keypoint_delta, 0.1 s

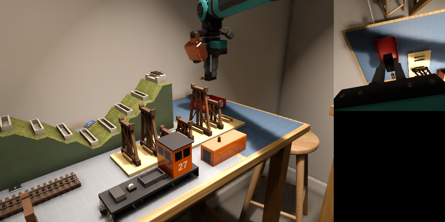R 156 202 880, 0 100 0, 63 0 -78, 23. Camera 341, -2 37 93, 100 5 0

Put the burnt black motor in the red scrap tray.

R507540516506499494495500508
